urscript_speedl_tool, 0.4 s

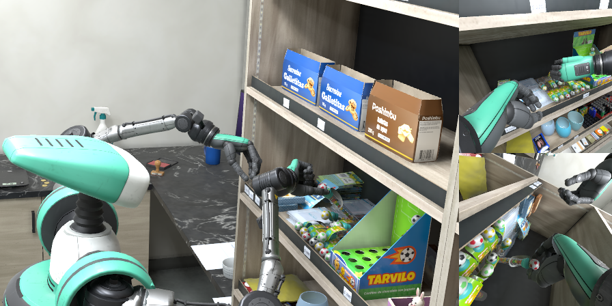R 260 616 1697, 91 26 32, -33 1 94, 11, tips 15 28 124, 15 63 125, 7 44 73, -10 40 64, -22 39 58. L 85 622 1790, 37 81 -46, -93 30 -22, 5, tips 15 -37 125, 21 -57 125, 4 -57 125, -13 -57 122, -28 -60 109. Base. Camera 745, 2 30 95, 100 -5 0

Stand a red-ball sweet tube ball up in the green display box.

speedl(in_tool([-0.087, -0.002, 0.057, 0.00, -0.50, -0.01]), a=5) # right
rq_move(234) # right
set_thumb([0.000, 0.000, 0.000]) # right
set_index([0.000, 0.000, 0.000]) # right
set_middle([0.000, 0.000, 0.000]) # right
set_ring([0.000, 0.000, 0.000]) # right
set_little([0.000, 0.000, 0.000]) # right
speedl(in_tool([0.000, 0.000, 0.000, 0.00, 0.00, 0.00]), a=5) # left
rq_move(241) # left
set_thumb([0.000, 0.000, 0.000]) # left
set_index([0.000, 0.000, 0.000]) # left
set_middle([0.000, 0.000, 0.000]) # left
set_ring([0.000, 0.000, 0.000]) # left
set_little([0.000, 0.000, 0.000]) # left
set_base([0.000, 0.000, 0.000])
